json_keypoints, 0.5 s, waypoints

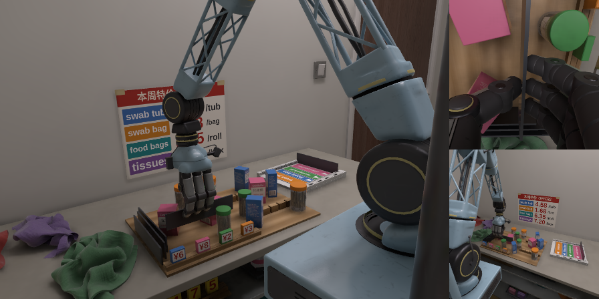R 563 119 100, -8 1 -100, -99 9 8, 0, tips 0 -13 175, 30 9 178, 0 9 178, -30 9 178. Camera -156 552 499, 76 -58 -28, -61 -79 -4
{"arm": {"points": [571.8, 117.4, 219.2, 572.7, 117.8, 98.8, 552.8, 119.6, 100.3], "thumb": [0.0, -13.0, 175.5], "index": [30.3, 8.7, 178.1], "middle": [0.0, 9.1, 177.5], "ring": [-30.3, 9.1, 177.9]}}

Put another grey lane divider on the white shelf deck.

{"arm": {"points": [583.8, 5.4, 280.4, 585.5, 5.4, 160.0, 566.8, 12.4, 161.4], "thumb": [0.0, 9.2, 164.1], "index": [30.3, -4.0, 172.3], "middle": [0.0, -2.6, 172.9], "ring": [-30.3, -2.6, 172.3]}}
